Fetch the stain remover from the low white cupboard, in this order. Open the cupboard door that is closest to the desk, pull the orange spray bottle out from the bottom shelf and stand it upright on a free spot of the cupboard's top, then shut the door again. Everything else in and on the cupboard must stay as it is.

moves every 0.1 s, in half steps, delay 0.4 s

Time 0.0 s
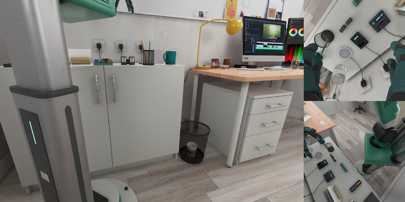C517 R452431514500600500411500545126t518426647i518574647m482574647r482426647e440334448

hold
R500504500
R500516500e500516500
R500532500e500532500
R500548500e500546500
R500556500e501550504
R500556500e501550504
R500550500e500548502
R500544500e500546500
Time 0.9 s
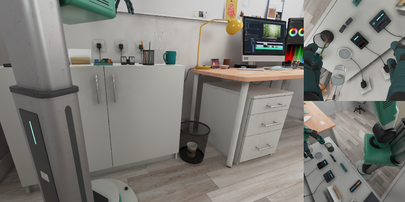C517 R452434514500600500411500545126t518426647i518574647m482574647r482426647e440337448

R500544500e500546500
R500544500e500546500
R500546500e500546500
R500546500e500546500
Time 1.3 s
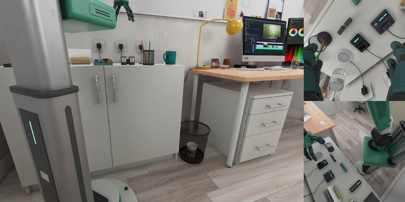C517 R452444515500600500411500545126t518426647i518574647m482574647r482426647e440347448

R500538500e499544496
R500524500e499534494
hold
hold
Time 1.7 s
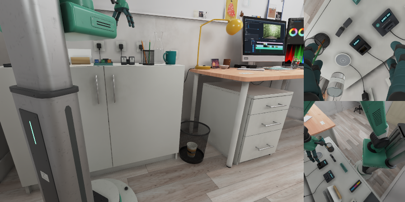C517 R452453515500600500411500545126t518426647i518574647m482574647r482426647e441355448

hold
hold
hold
R509508472500508498500t500504500i500496500m500496500r500504500
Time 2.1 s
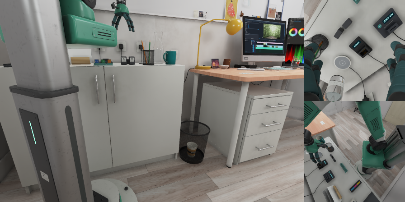C517 R452459514500600500411500545126t518426647i518574647m482574647r482426647e440362448

R518514442500518498500t500512500i500488500m500488500r500512500
R532524409499528496500
R541530393499532494500t500510499i500490499m500490499r500510499
R552540383495536493500t500506500i500489500m500489500r500511500
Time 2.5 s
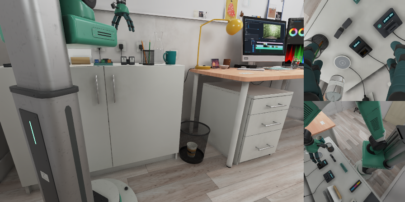C517 R452458514500600500411500545126t518426647i518574647m482574647r482426647e440362448

R558544382495540493500t500505500i500489500m500489500r500511500
R562552385493542493500t500505500i500488500m500488500r500512500
R565558388493542493500t500506500i500489500m500489500r500511500
R566564396493542493500t500508500i500488500m500488500r500512500
